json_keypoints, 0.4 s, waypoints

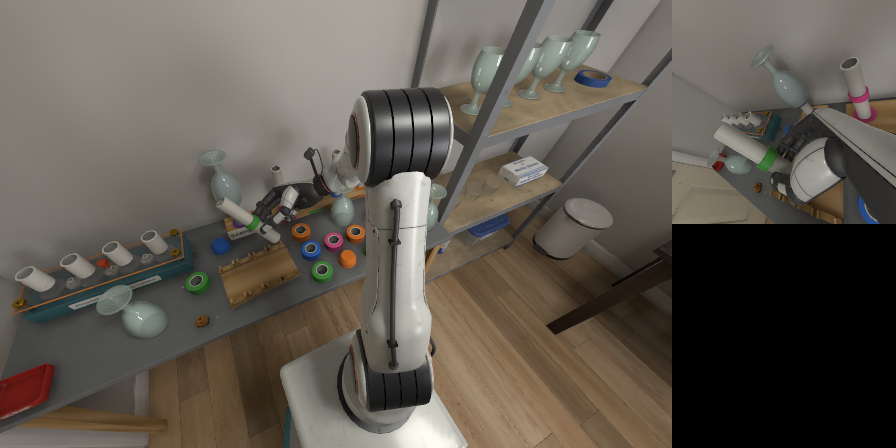R 528 106 199, -40 85 -36, 89 26 -37, 26, tips 21 43 176, 33 90 178, 9 90 178, -14 60 79, -31 59 72. Base. Camera 11 122 763, 58 -28 -76, -44 -90 0
{"arm": {"points": [575.9, 4.5, 242.0, 507.9, 100.0, 207.6, 548.9, 111.9, 190.4], "thumb": [21.4, 42.6, 175.8], "index": [33.5, 89.8, 177.8], "middle": [9.2, 89.8, 177.6], "ring": [-14.4, 60.3, 79.4], "little": [-31.2, 59.4, 72.0]}, "base": [0.0, 0.0, 0.000]}

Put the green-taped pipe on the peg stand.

{"arm": {"points": [565.6, -42.8, 224.2, 529.1, 72.5, 220.9, 554.3, 75.7, 202.3], "thumb": [25.5, 84.4, 157.9], "index": [30.5, 68.3, 170.2], "middle": [7.2, 68.3, 168.1], "ring": [-14.7, 60.6, 79.1], "little": [-30.4, 59.0, 72.4]}}
